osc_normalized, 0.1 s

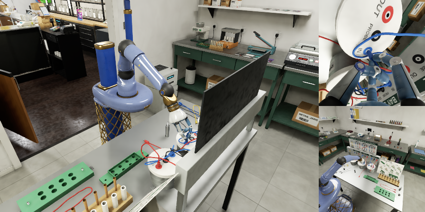R 696 -160 151, 56 -3 -83, 82 -5 56, 17, tips 0 28 102, 9 6 144, -9 6 145. Base. Camera 1103 -832 794, -56 65 -51, 75 66 2

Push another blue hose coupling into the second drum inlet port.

[-0.002, -0.001, -0.013, 0.000, 0.000, 0.000, 0.96, 0.000, 0.000, 0.000, 0.000, 0.000, 0.000, 0.000, 0.000, 0.000, 0.000, 0.000, 0.000]
